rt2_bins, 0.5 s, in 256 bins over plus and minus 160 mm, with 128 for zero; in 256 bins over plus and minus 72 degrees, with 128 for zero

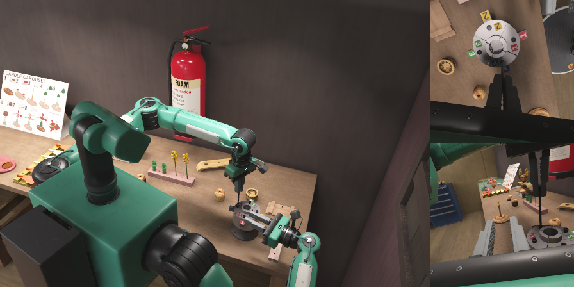R 438 -229 188, -2 100 0, 100 2 1, 24. L 521 -133 208, 0 0 -100, -96 27 0, 4. Base. Camera -334 -578 1085, 68 44 -58, 56 -83 3

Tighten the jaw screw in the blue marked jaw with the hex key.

0 128 128 128 128 128 128 200 126 127 128 128 129 231 255 128 128 128
